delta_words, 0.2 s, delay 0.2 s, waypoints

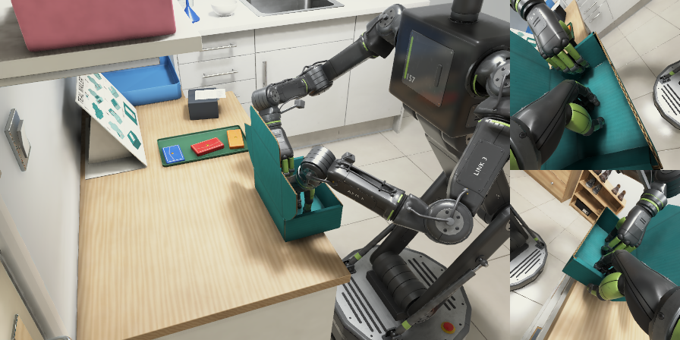R 62 753 1028, 0 100 1, 32 1 -95, 22, tips 15 36 125, 21 74 125, 4 74 125, -13 72 122, -28 67 109. L 104 769 880, 4 99 -9, 45 -10 -89, 24, tips 15 -28 124, 21 -67 126, 4 -66 125, -13 -66 121, -27 -69 109. Base. Camera 1589, -2 59 81, 100 3 0

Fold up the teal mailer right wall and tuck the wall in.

R left 2 up 6 away 2 tipaway 0 close 22t504531484i499482495m501489496r501495499l500503500 L right 4 down 16 near 3 tipnear 2 tipright 1 open 8t500500500i501485502m500499501l500499500 B500500500
